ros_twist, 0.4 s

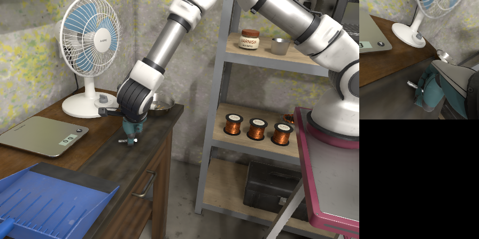R 862 34 762, 0 0 -100, 43 -90 0, 0, tips 17 33 107, 19 54 108, 6 44 73, -10 40 65. Camera 535 692 1250, 22 -85 -48, -95 -29 7

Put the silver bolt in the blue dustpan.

twist: {linear: {x: 0.000, y: 0.001, z: 0.030}, angular: {x: 0.00, y: 0.00, z: 0.00}}
gripper: {position: 0.000}
thumb: {thumb_x: 0.003, thumb_y: 0.008, thumb_z: -0.005}
index: {index_x: 0.004, index_y: -0.011, index_z: -0.007}
middle: {middle_x: 0.000, middle_y: -0.001, middle_z: -0.011}
ring: {ring_x: 0.000, ring_y: 0.001, ring_z: -0.011}
